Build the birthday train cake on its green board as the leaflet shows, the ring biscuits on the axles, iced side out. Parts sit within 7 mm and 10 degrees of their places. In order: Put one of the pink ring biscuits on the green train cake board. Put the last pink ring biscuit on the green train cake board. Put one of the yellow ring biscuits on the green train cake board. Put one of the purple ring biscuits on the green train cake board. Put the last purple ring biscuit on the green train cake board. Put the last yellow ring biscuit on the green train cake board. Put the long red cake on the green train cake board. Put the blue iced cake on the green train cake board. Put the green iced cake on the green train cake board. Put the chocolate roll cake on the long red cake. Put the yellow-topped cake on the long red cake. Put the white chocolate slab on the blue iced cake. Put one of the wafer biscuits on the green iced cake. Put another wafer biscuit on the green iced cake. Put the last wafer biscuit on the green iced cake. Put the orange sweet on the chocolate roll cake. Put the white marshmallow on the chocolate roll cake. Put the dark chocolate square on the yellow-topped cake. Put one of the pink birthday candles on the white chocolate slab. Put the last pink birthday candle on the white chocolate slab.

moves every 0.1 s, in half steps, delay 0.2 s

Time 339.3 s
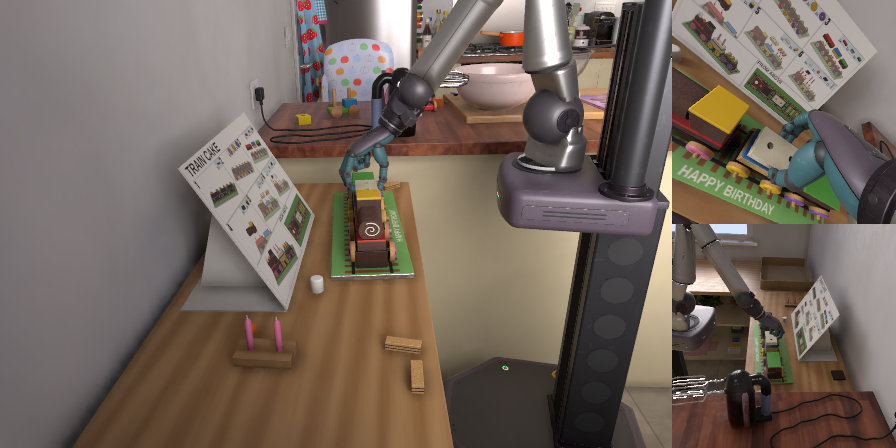C524 R515597526500600500400500500046t516514624i523576625m506576626r490541560l479540554e589474509

R499514502t499505500i500498500
R502510501
hold
hold
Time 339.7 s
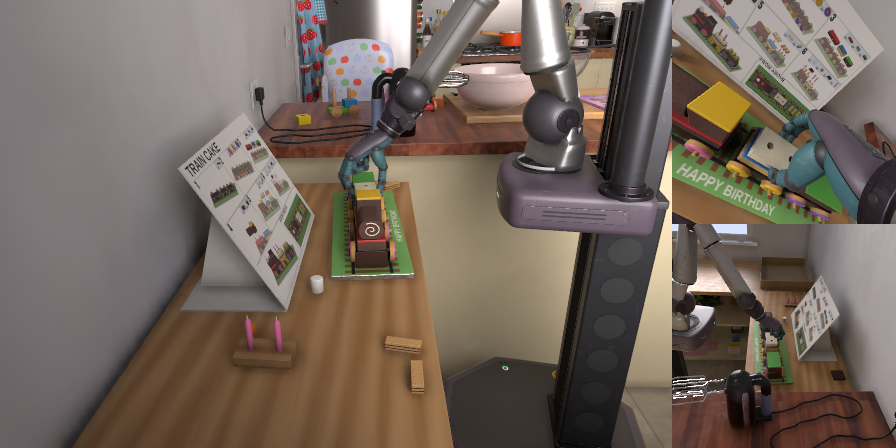C524 R514599527501600501400501500047t515514624i523576625m506576626r490541560l479540554e587474508

hold
hold
Rt500504500i500499500m500498500
Rt500501500i500499500m500499500
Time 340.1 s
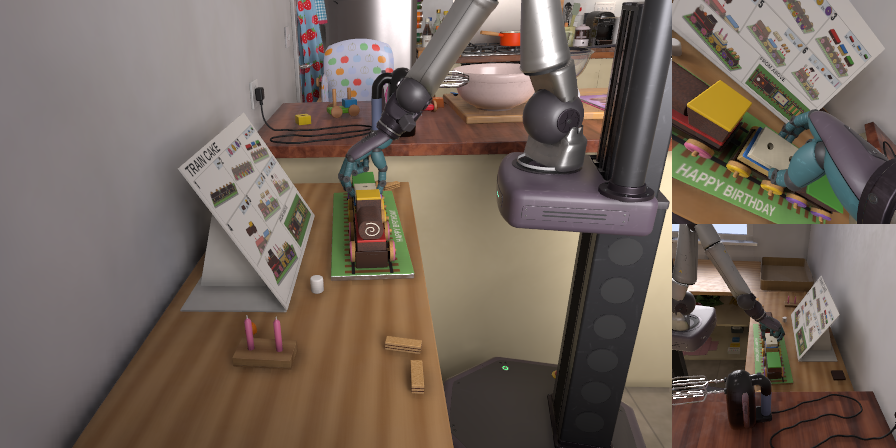C524 R514599527501600501400501500047t515514625i523576625m506576626r490541560l479540554e586474508

Rt500498500i500502500m500502500
R503496500t500496500i500504500m500504500
R503478500t500494500i500508500m500509500r500500501l500500501
R502460501t500496500i500506500m500507500r500500502l500500502
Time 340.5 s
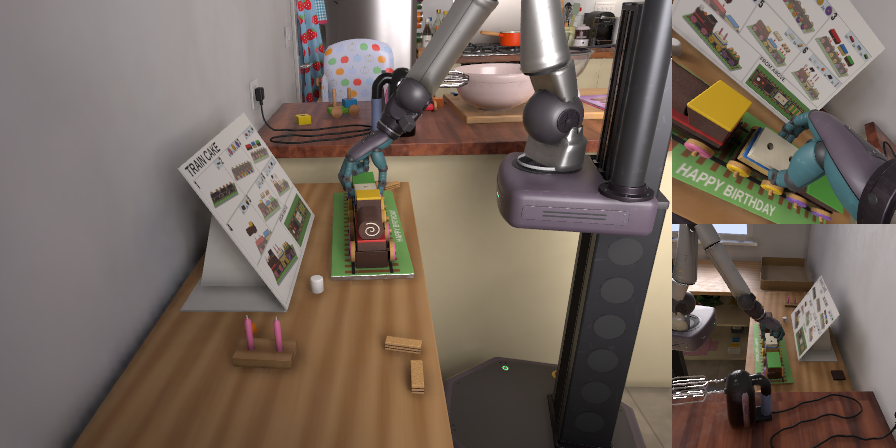C524 R514599527501600501400501500049t515513625i523577625m506577626r490541560l479540554e586475508

R500460503t500499500r500498503l500500503
Rr500499503l500500502
Rl500500502
Rr500500502
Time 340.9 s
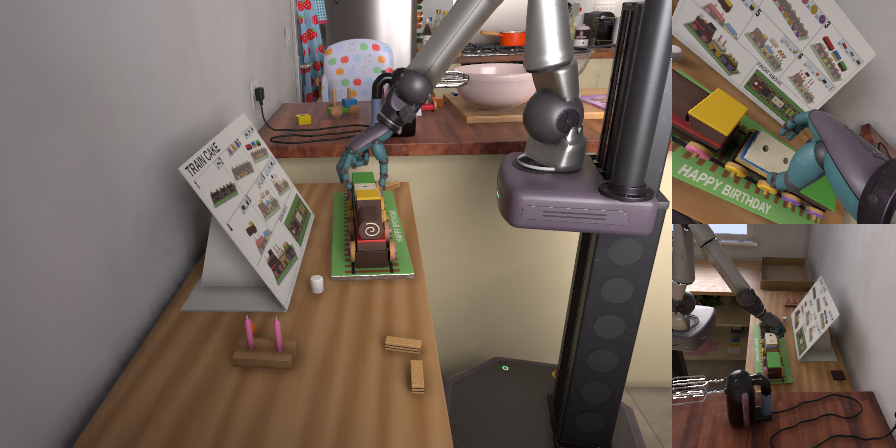C524 R515594527501600501400501499060t515509625i524583625m506584626r490540562l478540557e591473509

Rr500500502
Rl500499501
Rr500501501
Ri500501500m500499500
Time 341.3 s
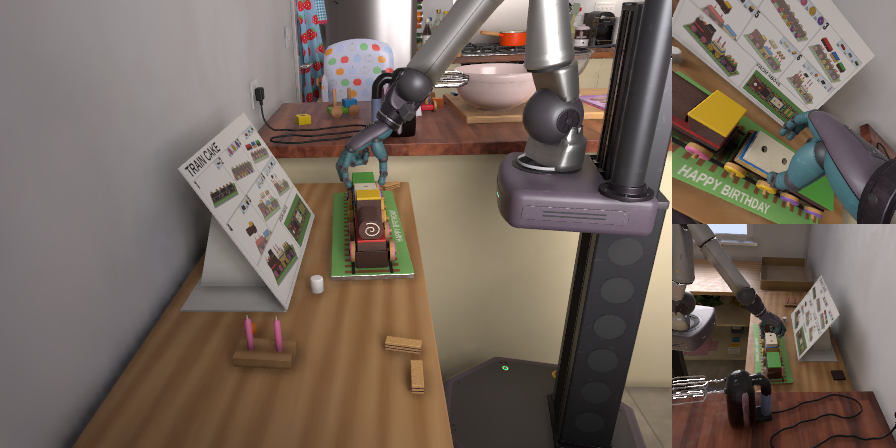C524 R514594527501600501400501500060t515509625i524584625m506584626r490539565l478540558e592473510

Rt501497500i499506501m499490496
Rt500489501i496513501m498476485
Rt500483500i494515500m499463464l501500500
Rt500483498i494515498m501472458l501500501
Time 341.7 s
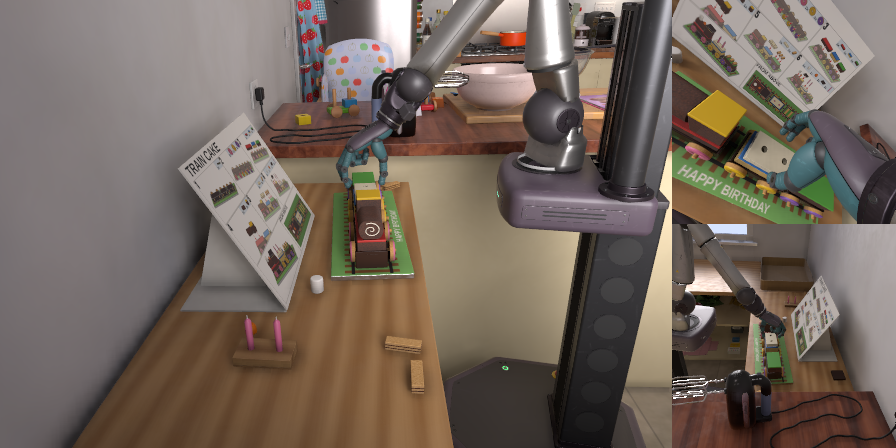C524 R514594527501600501400501500060t515509625i523586626m506581625r490540566l478539559e592473510

Ri495509497m501486470
hold
Ri499502499m500499494
Rm500500496
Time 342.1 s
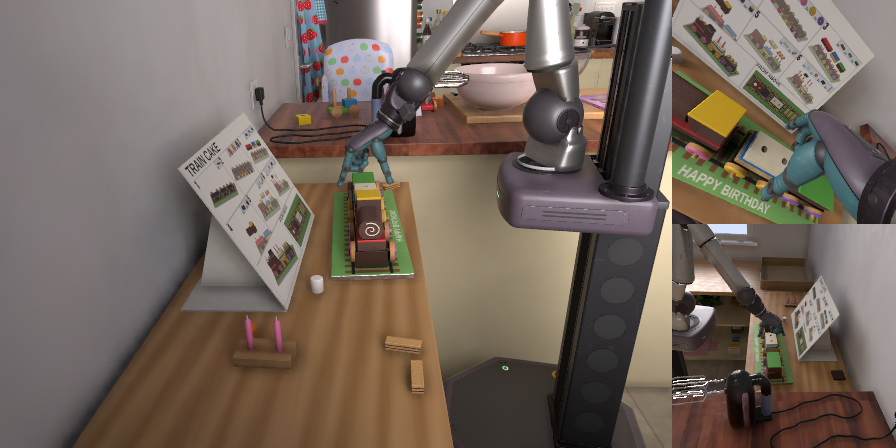C524 R514594527501600501400501500070t515489623i516603625m506544579r490540566l479539560e592473510

R504494488499494502500t500509501i500491500
R505478455498484506500t500511501i500490500
R507464419496472509500t500507501i500495500
R511456392495464511500t500505500i500498500
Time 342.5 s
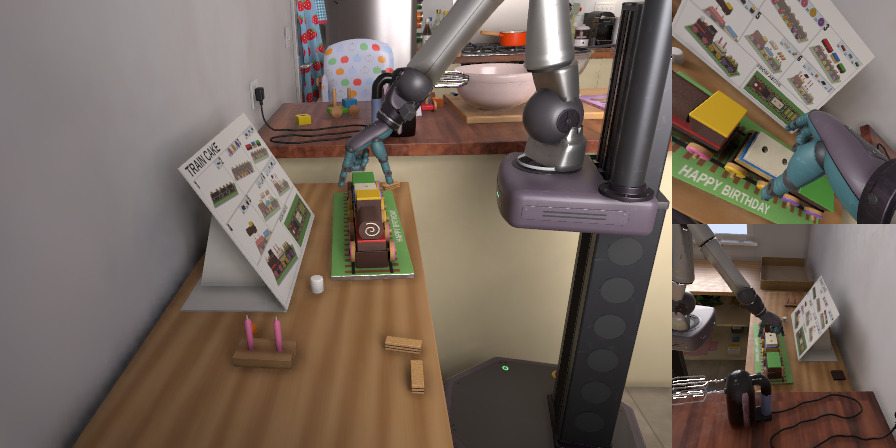C524 R514594526501600501400501498062t515493624i515597626m506544575r490540566l479539560e592473510

R514458377495458511500t500504501i500495501m500500499
R515466370494456508500t500502500i500498500
R517478367494456505500t500506501i500494501l500500499
R518492365496456502500t500500499i500502500l500499500
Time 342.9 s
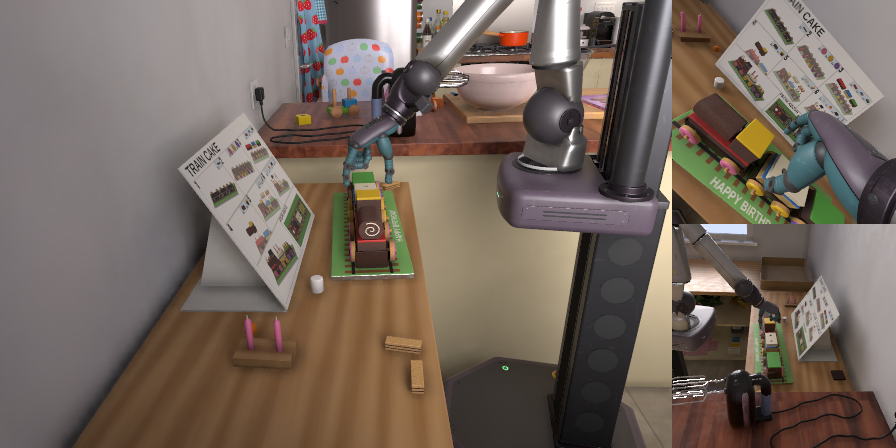C524 R515587508495600498403495478052t515500625i515591626m506544574r490540566l479539560e601471510

R516502364498456499500t500504500i500496500
R516510364500456497500t500509500i500490500m500500497r500500497l500500498
R515518363500456497500t500499500i500503500m500500501r500500501l500501500
R514524364501458496500i500507499m500500501r500500501l500500501
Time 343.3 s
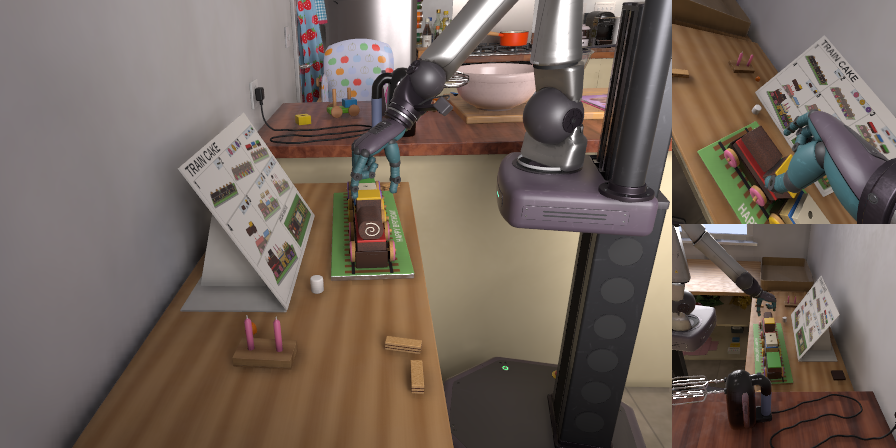C524 R517586488494600495410493457049t515503625i515590626m506544574r490540566l479539560e603471510

R511528365501458496500i500508499l500500501
R510530367502458497500
R510534367501458498500
R511536368501458498500t500499500
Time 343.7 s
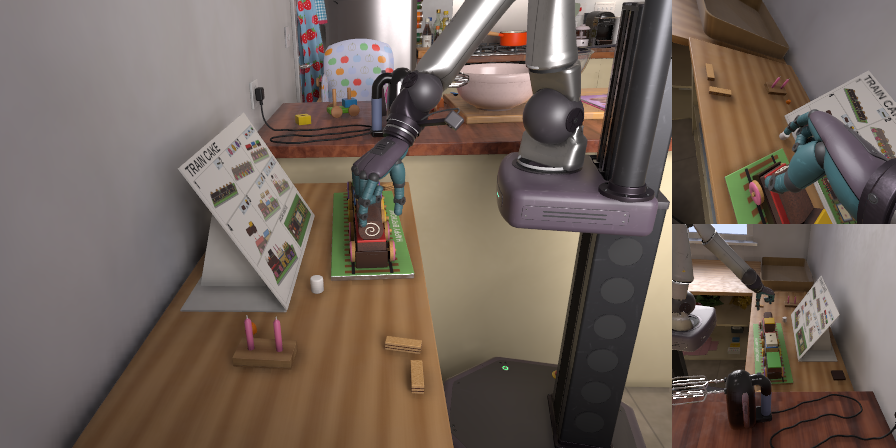C524 R519590463499600496425496434050t515502625i515592625m506544574r490540566l479539560e595473505

R511536368501460498500
R511538368501460498500
R514538367500460500500
R516540368502460501500
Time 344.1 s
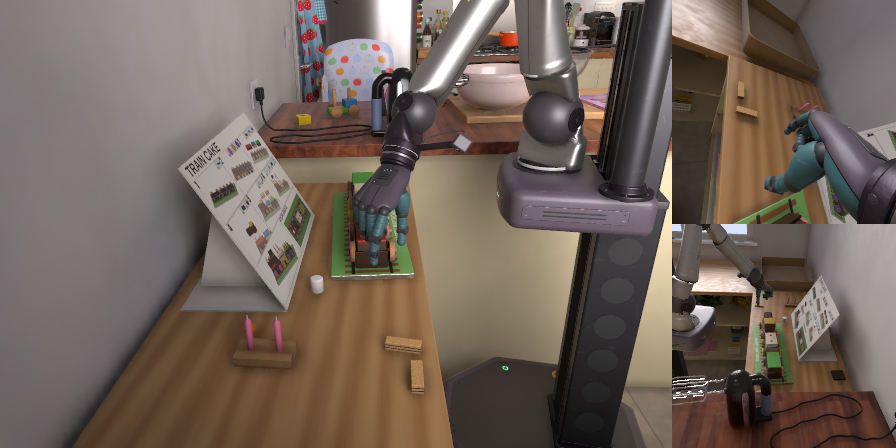C524 R520596440501600497443498418051t515501625i515592625m506544574r490540566l478539559e584477495

R518540368500460503500
R518540368500460503500
R519542374500462503500
R519542381500462503500
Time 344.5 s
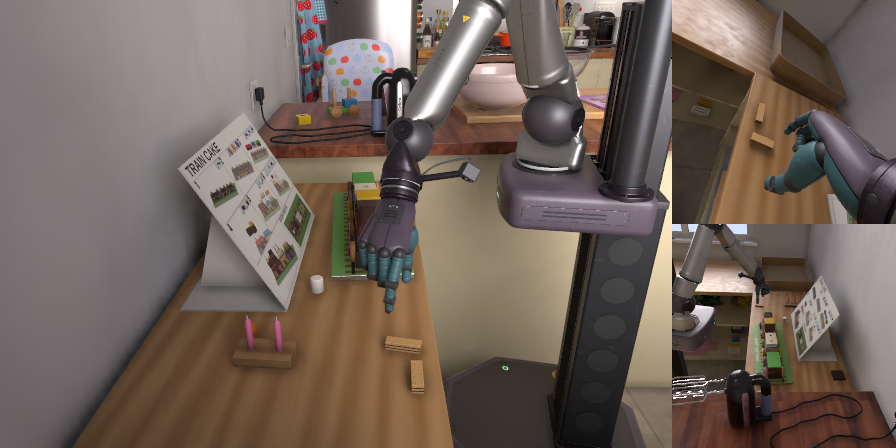C524 R522603418501600499463499407052t515501625i515592625m506544574r490540566l478539559e575484483

R517540397502466501500
R516532420502474501500
R511522447500482500500
R508512471499490502500
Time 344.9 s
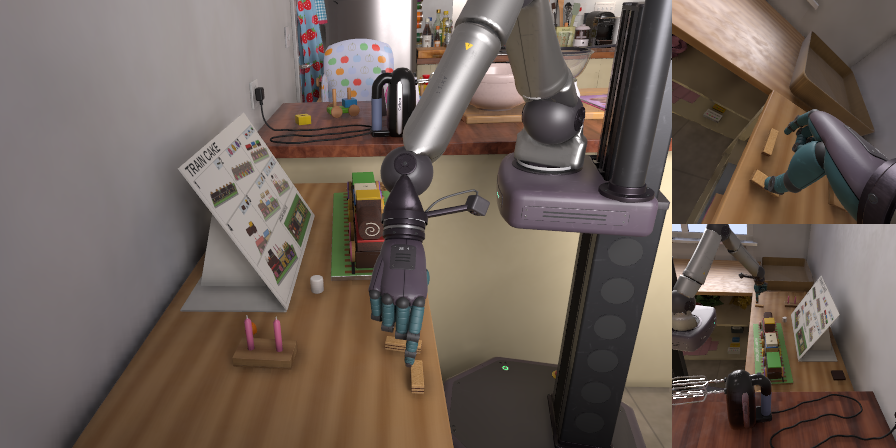C524 R525610399500600500484500401052t515501625i515592625m506544574r490540566l478539559e570494470

hold
hold
hold
hold
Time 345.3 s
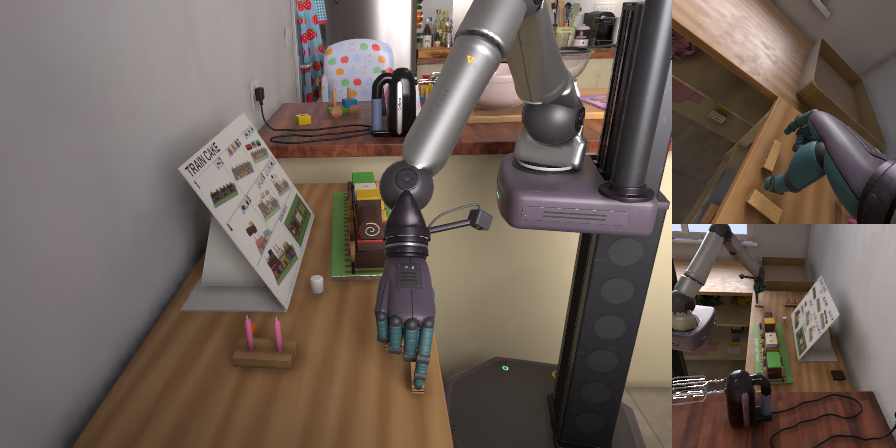C524 R526613393500600500490500401052t515501625i515592625m506544574r490540566l478539559e569498465

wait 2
R502510501t500504500i500495500
R502522501
R502532501t500504500i500495500
R500532503t500504500i500495500
R500524503t500504500i500495500
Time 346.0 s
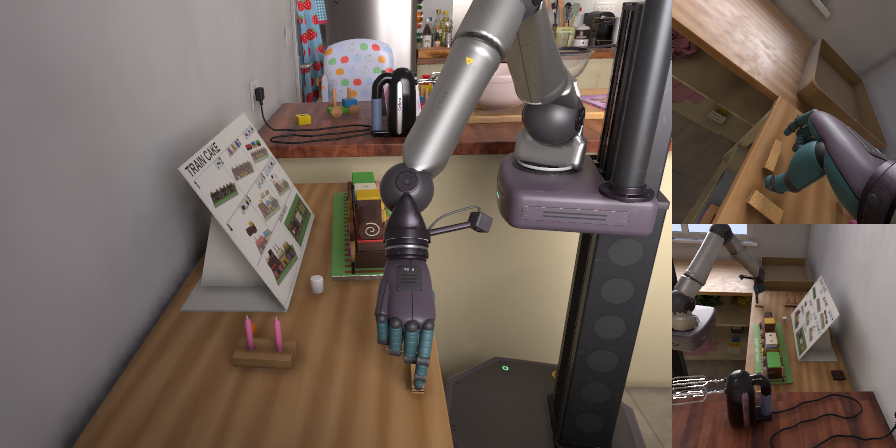C524 R526614393500600500490500401047t515504625i515588625m506544574r490540566l478539559e568499465

Ri500495500
Rt500503500i500495500
Rt500503500i500495500
R502498501t500503500i500495500
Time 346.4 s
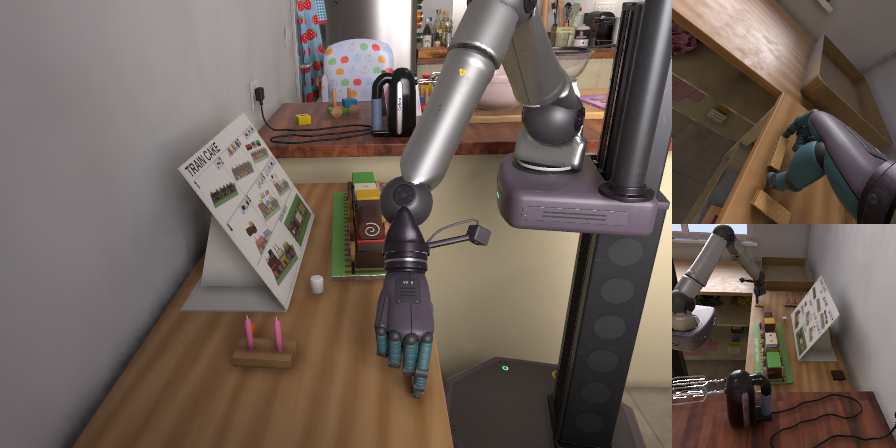C524 R525619393500600500490500401040t515508625i515582625m506544574r490540566l478539559e566502464

Rt500504500i500495500
Rt500499500i499500500
Rt500503500i500496500m500500499r500500499
Rt500504500m500500497r500500497l501500498
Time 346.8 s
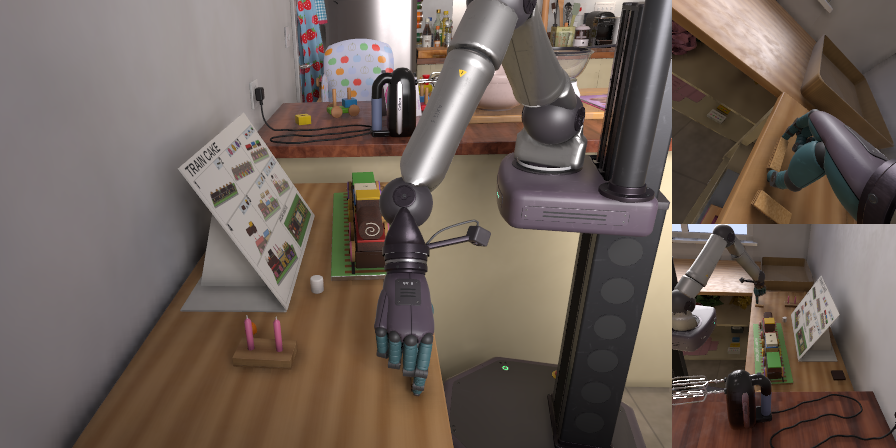C524 R525619393500600500490500401035t515511625i515577625m506544574r490540566l478539559e566502464

Rt500505500
Rt500506499i500495499m500500497r500500497l501500497
Rm500500497
Rr500501498l500501498
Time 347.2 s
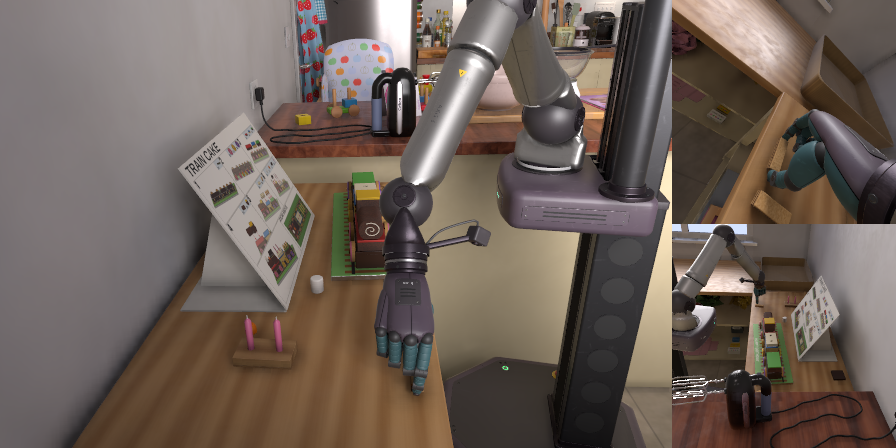C524 R525619393500600500490500401034t515511625i515577626m506544571r490540563l479539558e566502464

Ri501495500
R500484510498504499500
R498460523498510499500
R491438547498518499500
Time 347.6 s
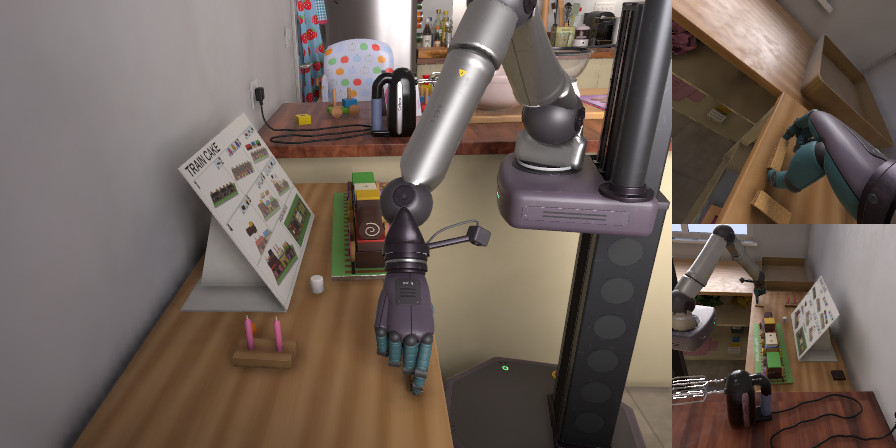C524 R525619393500600500490500401034t515512624i515577625m506544569r490541561l479540555e566502464

R484424577498526499500
R478426602498530499500
R475432617500532497500
R475440625500532497500
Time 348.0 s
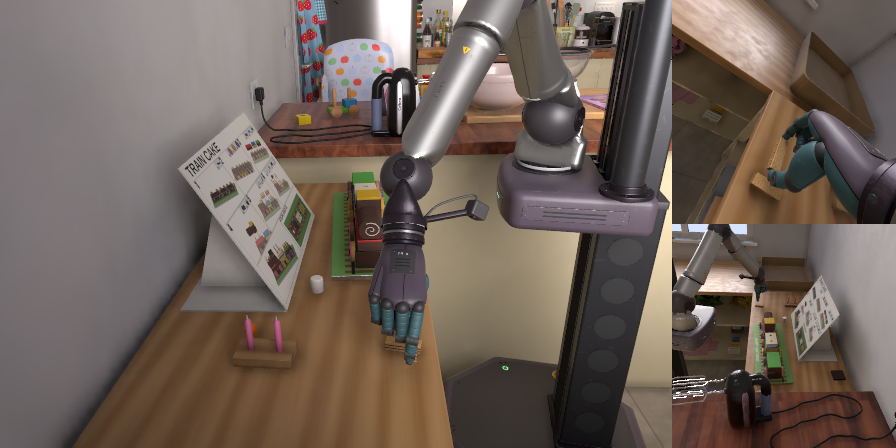C524 R524609402501600499479499402034t515512624i515577626m506544569r490541561l479540555e569495469

R475446627500532497500
R478450630500530500500
R479452632500530500500
R482454632499530502500
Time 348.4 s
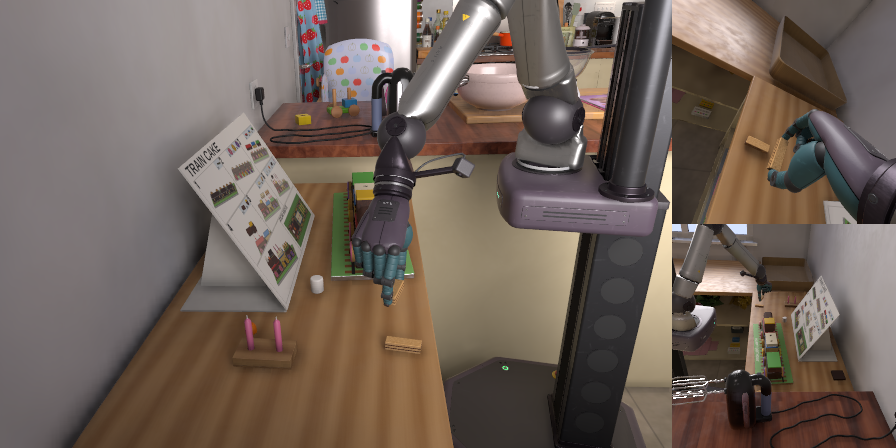C524 R519599422501600498462498408034t515512624i515577626m506544569r490541561l479540555e576485481

R480456634499532502500
R483456633499530502500
R483458633497532500500
R485460634496532502500
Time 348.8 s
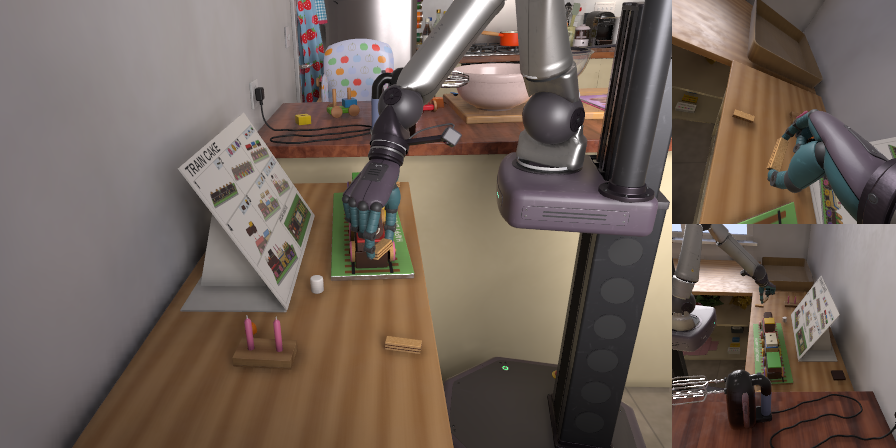C524 R516592444500600497446497416034t515512624i515577626m506544569r490541561l479540555e583478492

R486462636498532503500
R488464637498532503500
R490468638498532503500
R491474639498532503500
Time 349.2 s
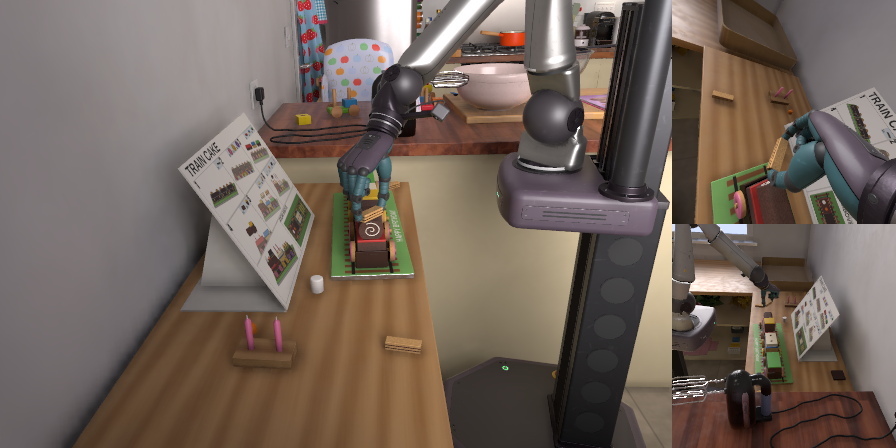C524 R513585466498600495432495427034t515512624i515577626m506544569r490541561l479540555e591474501

R493480640498534503500
R496486640499534502500
R500494640499536502500
R500502640502536501500
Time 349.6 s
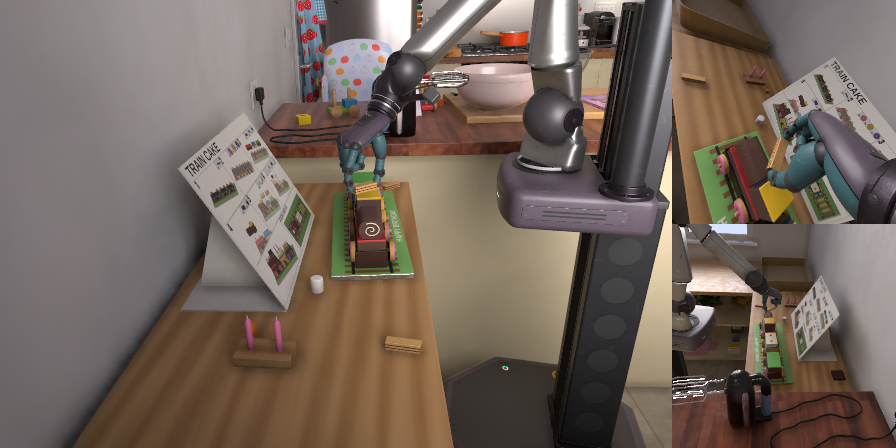C524 R512581489495600494419492442034t515512624i515577626m506544569r490541561l479540555e598472507

R503510640503536500500
R503516640503536500500
R506522640504536498500
R508530636502538497500
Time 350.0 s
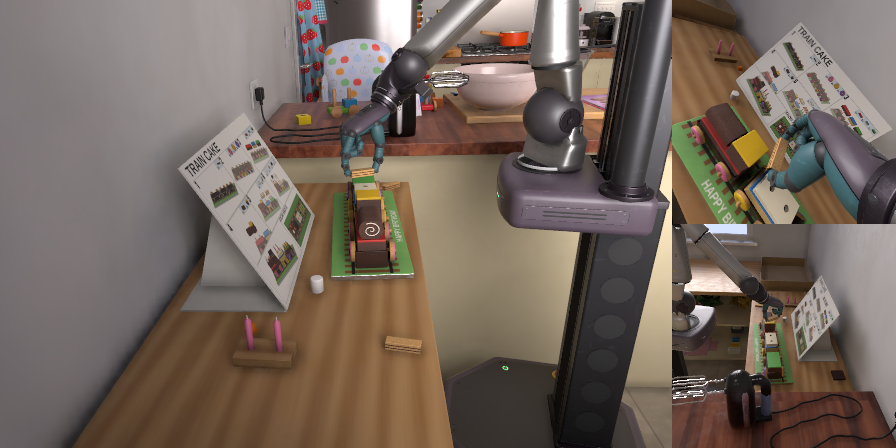C524 R512581512494600495409492459034t515512624i515577626m506544569r490541561l479540555e600471510

R509538635503538495500
R511548626505538494500
R510554616504538491500
R511556594503534492500
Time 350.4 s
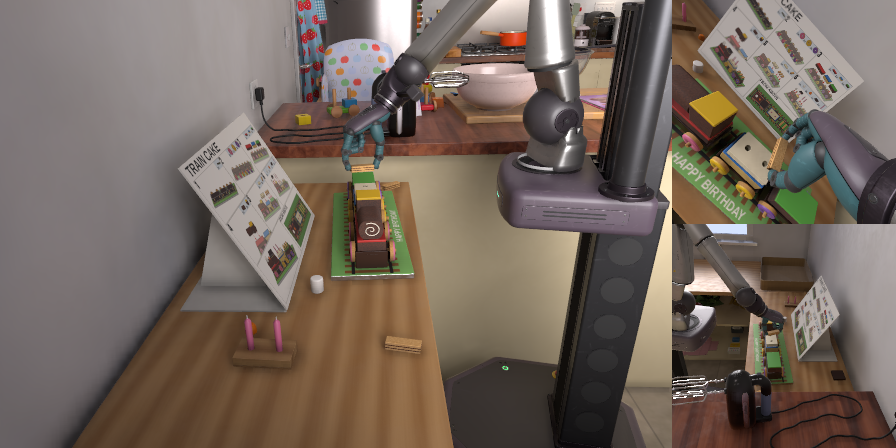C524 R513587534495600497402494480034t515512624i515577626m506544569r490541561l479540555e593472511

R510550569503526492500
R507536542501518496500
R505518521
hold
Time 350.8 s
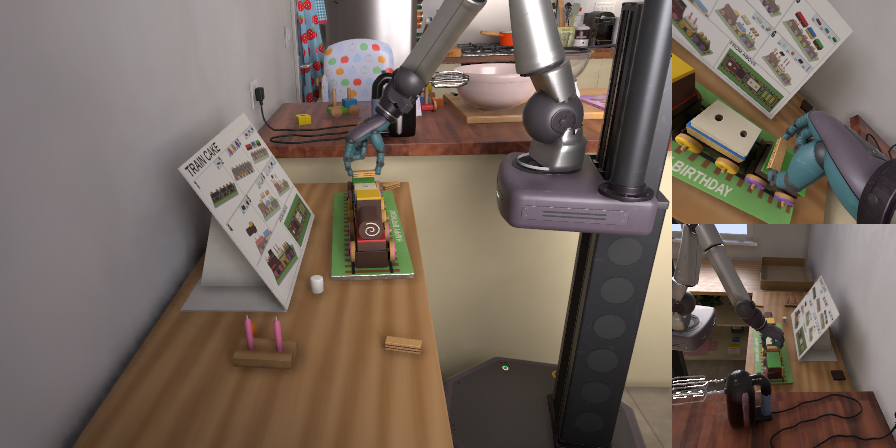C524 R515596549499600499400499498034t515512624i515577626m506544569r490541561l479540555e582476513

hold
hold
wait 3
R501504498502500501500
R501508498502502504500
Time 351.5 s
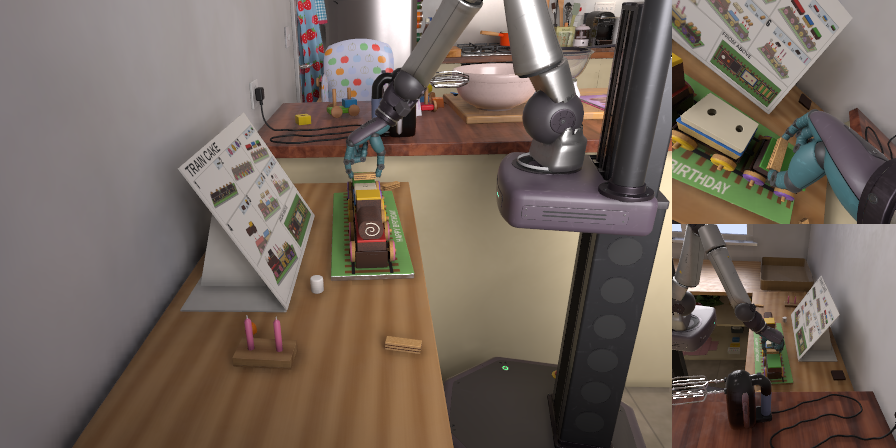C524 R515597551500600499400500501034t515512624i515577626m506544569r490541561l479540555e579477513

R501512498
R502514501
hold
hold
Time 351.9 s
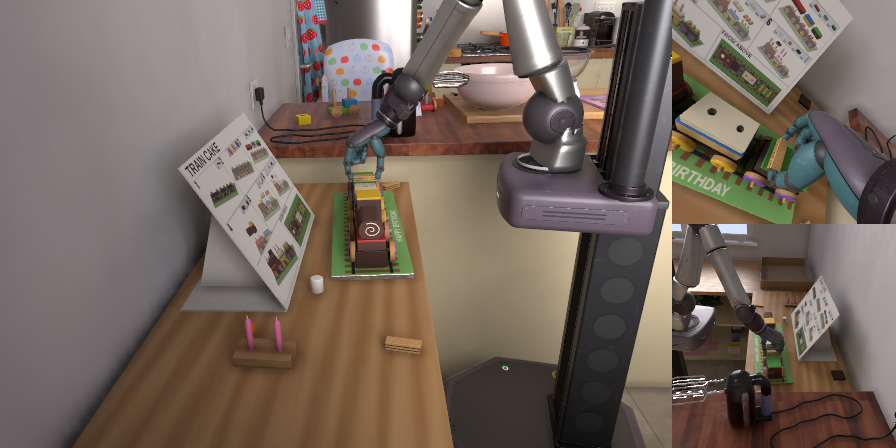C524 R515599551498600500400498501034t515512624i515577626m506544569r490541561l479540555e578477514

hold
hold
hold
hold
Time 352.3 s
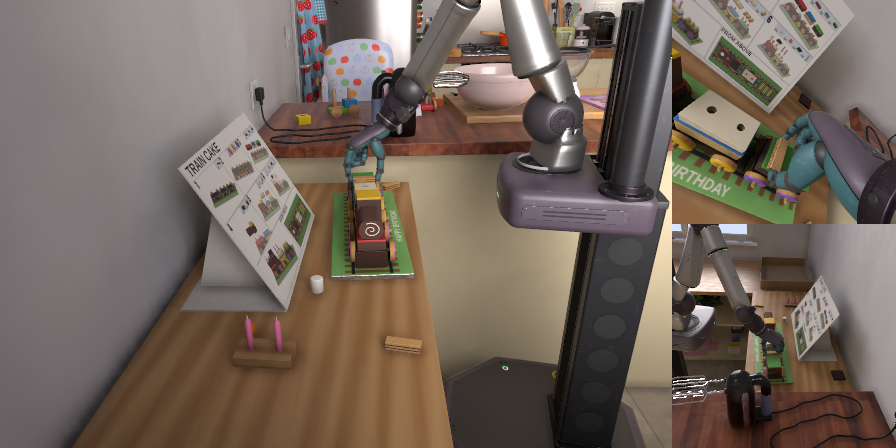C524 R515600551498600500400498502034t515512624i515577626m506544569r490541561l479540555e577478514

R501500498
hold
hold
R503500500
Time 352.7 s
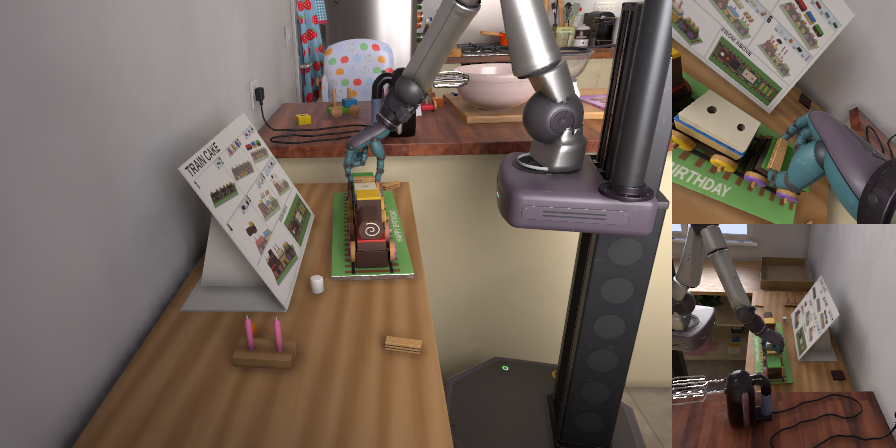C524 R515600551498600500400498502034t515512624i515577626m506544569r490541561l479540555e577478514

hold
hold
hold
Rt501504500i500495499
